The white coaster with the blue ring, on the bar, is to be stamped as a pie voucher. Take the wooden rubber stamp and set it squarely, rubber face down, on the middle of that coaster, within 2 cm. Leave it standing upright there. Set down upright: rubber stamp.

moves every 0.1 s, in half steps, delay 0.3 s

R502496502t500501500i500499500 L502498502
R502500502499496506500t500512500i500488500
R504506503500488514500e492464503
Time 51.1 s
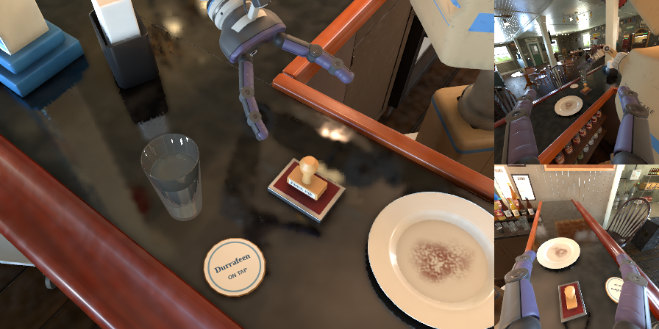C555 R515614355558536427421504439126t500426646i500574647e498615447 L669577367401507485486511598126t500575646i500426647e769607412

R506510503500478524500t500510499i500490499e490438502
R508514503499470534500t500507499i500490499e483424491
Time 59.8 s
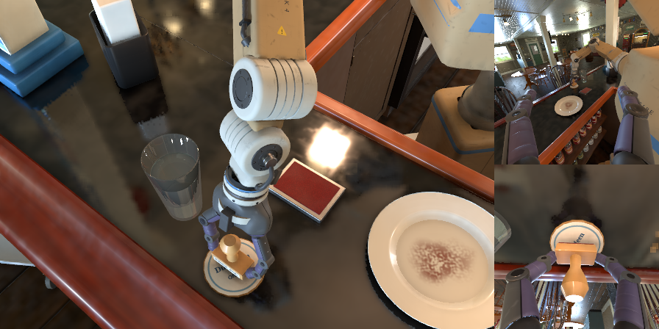C555 R489665322483596478579500439056t500462646i500535646e503571386 L669577367401507486486511598126t500575646i500426647e769607412

R502504502
R501504504
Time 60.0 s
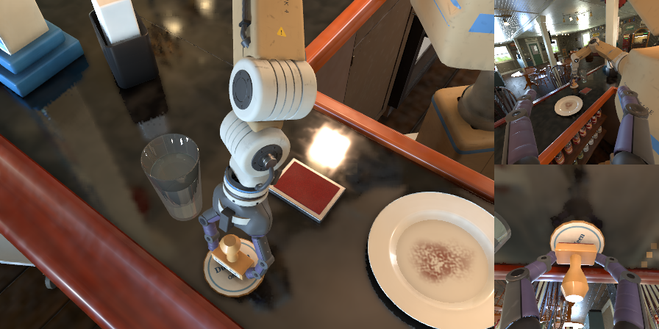C555 R489666322483596478579500439056t500462646i500535646e503571385 L669577367401507486486511598126t500575646i500426647e769607412

R501504504
R501504504
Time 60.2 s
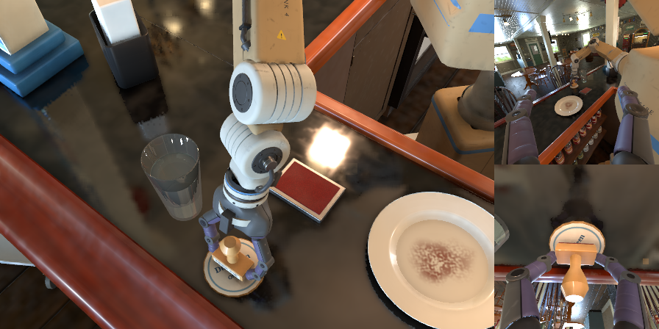C555 R489667322483596478579500439056t500462646i500535646e503572385 L669577367401507486486511598126t500575646i500426647e769607412

R501496504
hold
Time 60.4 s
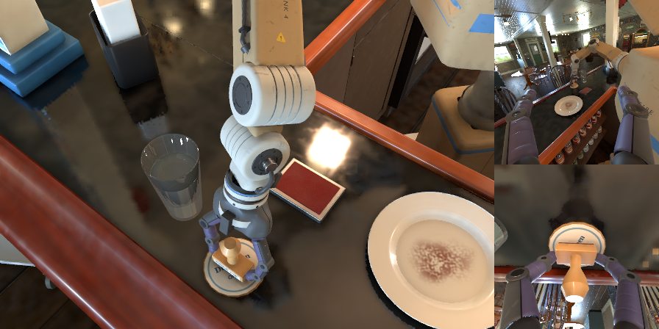C555 R489667322483596478579500439056t500462646i500535646e503572385 L669577367401507486486511598126t500575646i500426647e769607412

hold
hold
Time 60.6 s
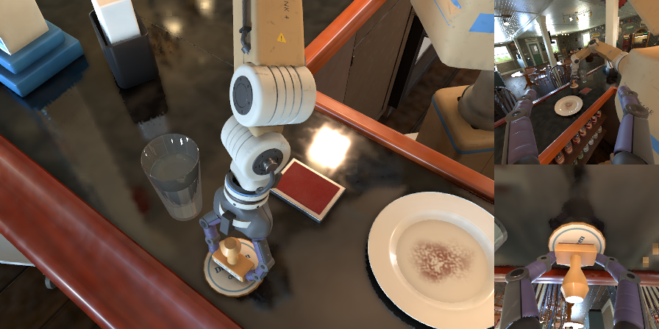C555 R489667322483596478579500439056t500462646i500535646e503572385 L669577367401507485486511598126t500575646i500426647e769607412

hold
hold
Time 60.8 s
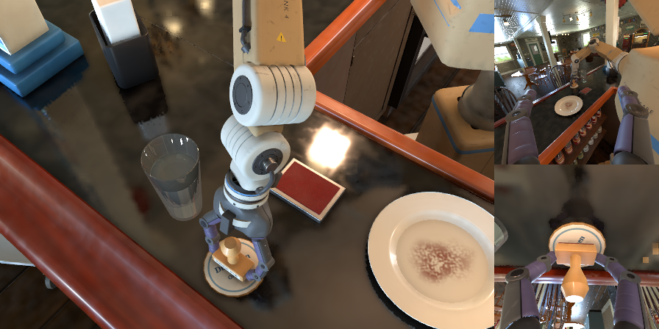C555 R489667322483596478579500439056t500462646i500535646e503572385 L669577367401507486486511598126t500575646i500426647e769607412

Rt500508499i500488498
Rt500501500i500499500
Rt500498500i500502500
Rt500496500i500504500
Rt500494500i500507500
Ri500507500
Rt500498500i500505500
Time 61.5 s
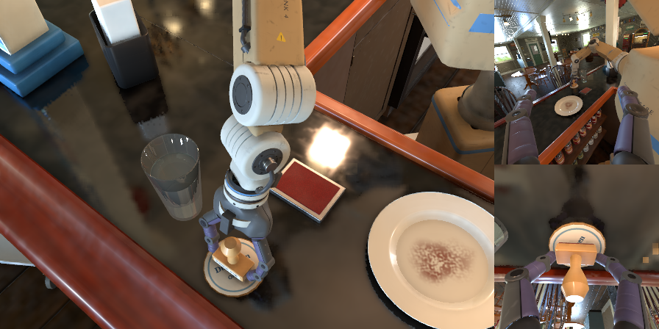C555 R489667322483596478579500439063t500458646i500538646e503572385 L669577367401507486486511598126t500575646i500426647e769607412

Ri500502500
R501492504t500491500i500510500
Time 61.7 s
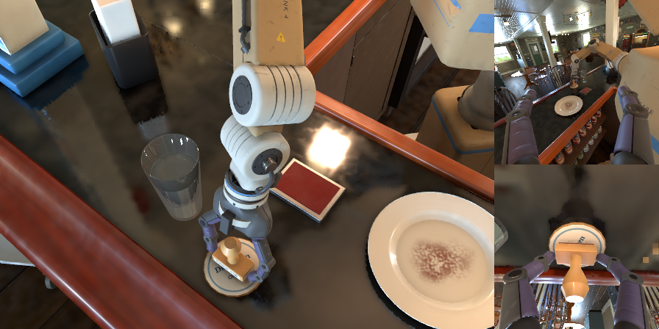C555 R489667322483596478579500439070t500455646i500542646e503572385 L669577367401507486486511598126t500575646i500426647e769607412

R503486505i500510500
R505474507
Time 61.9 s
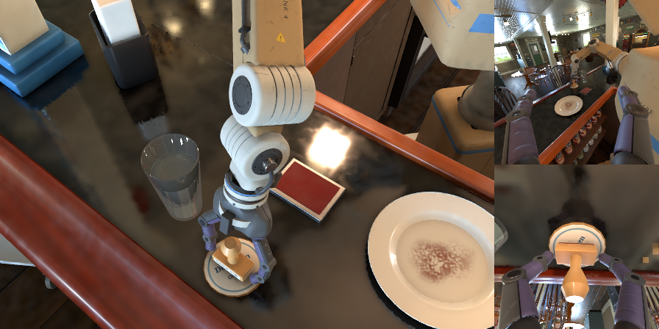C555 R489667322483596478579500439072t500455646i500544646e503572385 L669577367401507486486511598126t500575646i500426647e769607412

R508458511t500497500
R512442518
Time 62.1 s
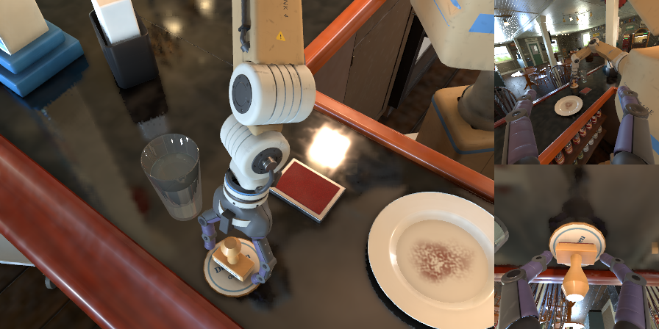C555 R489666322483596478579500439088t500447646i500551647e503572386 L669577367401507486486511598126t500575646i500426647e769607412

R517428523i500501500
R520416527
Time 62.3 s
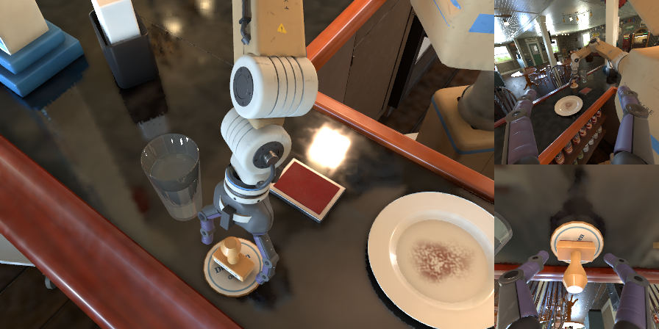C555 R490662323483596478579500439090t500446646i500553646e502570388 L669577367401507486486511598126t500575646i500426647e769607412

R524408530
R525408534
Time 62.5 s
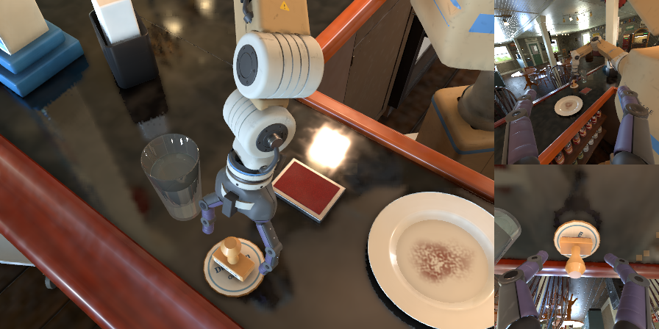C555 R491655325483596478579500439091t500446646i500553646e502566391 L669577367401507486486511598126t500575646i500426647e769607412

R523414534
R522424530
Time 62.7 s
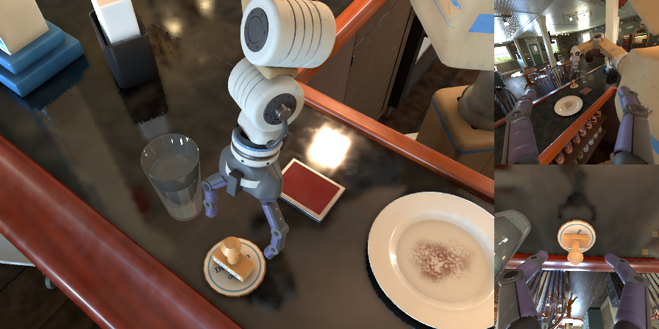C555 R494645328483596477579500439091t500446646i500553646e503562396 L669577367401507486486511598126t500575646i500426647e769607412

R519438525e523458520
R515454520e526460516
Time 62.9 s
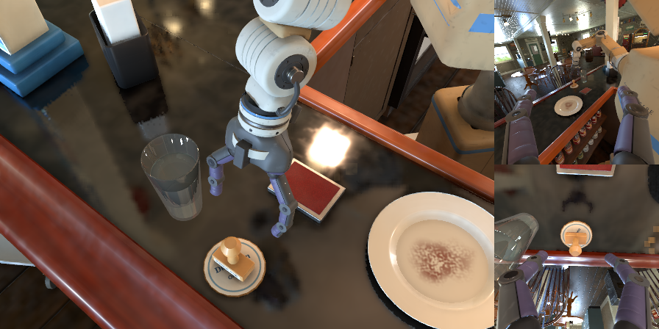C555 R496635331483596477579500439091t500446646i500553646e504558400 L669577367401507486486511598126t500575646i500426647e769607412

R510468514e517474509
R505482507e508488501
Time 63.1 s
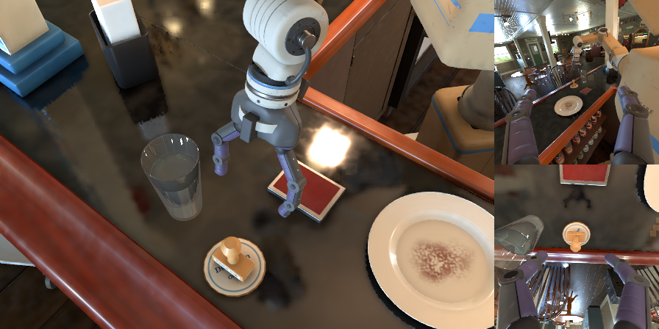C555 R498629334483596478579500439091t500446646i500553646e506553403 L669577367401507486486511598126t500575646i500426647e769607412

R501492504
hold
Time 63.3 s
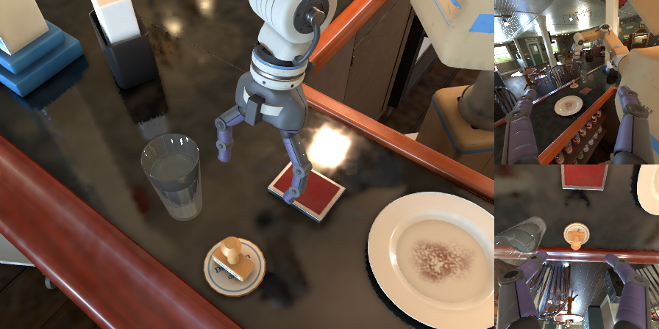C555 R500625335483596478579500439091t500446646i500553646e507550405 L669577367401507486486511598126t500575646i500426647e769607412

hold
R502496502
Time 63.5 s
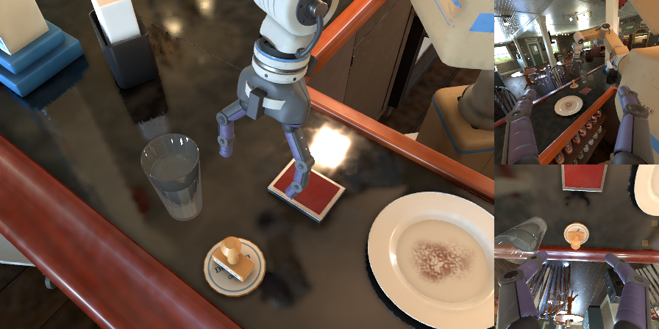C555 R500625336483596478579500439091t500446646i500553646e508550405 L669578367401507486486511598126t500575646i500426647e769607412

hold
hold
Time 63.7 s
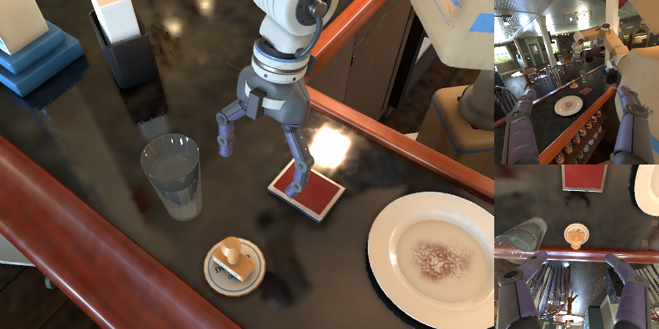C555 R500625335483596478579500439091t500446646i500553646e508550405 L669578367401507486486511598126t500575646i500426647e769607412

hold
hold
